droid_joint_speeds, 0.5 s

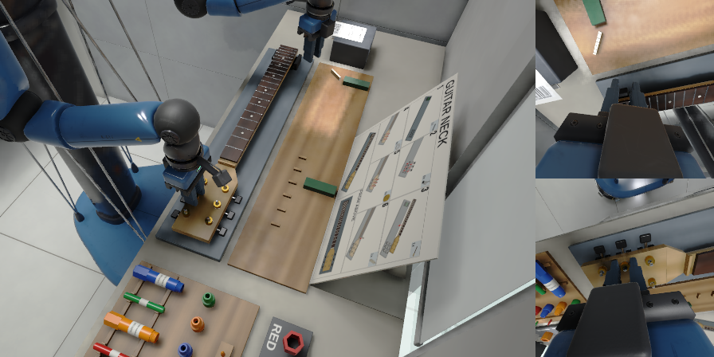R joints -9 -11 118 0 -107 -167, 360 -172 58, 0 0 -100, 8 100 0, 20. L joints 18 11 99 0 -110 -45, 475 345 89, 0 0 -100, -45 -89 0, 23. Torso joints 725. Base. Camera 631 -537 742, -16 55 -82, 94 33 3

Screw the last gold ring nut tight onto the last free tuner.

[0.00, 0.00, 0.00, 0.00, 0.00, 0.03, 1.00, 0.00, 0.00, 0.00, 0.00, 0.00, 0.00, 0.76, 0.000, 0.000, 0.000, 0.000]
